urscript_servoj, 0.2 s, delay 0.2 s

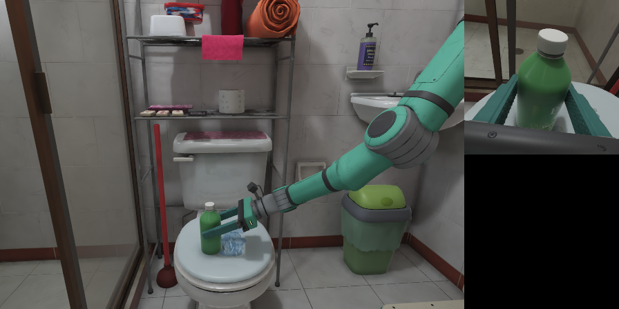R joints -16 35 106 55 44 -50 61, 704 -246 84, 91 -10 -41, -11 -99 1, 69. Camera 687 536 572, -8 -96 -29, -100 8 0
servoj([-0.2859, 0.6145, 1.8548, 0.9659, 0.7634, -0.8736, 1.0658])
rq_move(117)

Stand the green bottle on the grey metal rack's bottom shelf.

servoj([-0.3314, 0.6202, 1.8716, 1.0289, 0.7498, -0.8956, 1.1122])
rq_move(137)
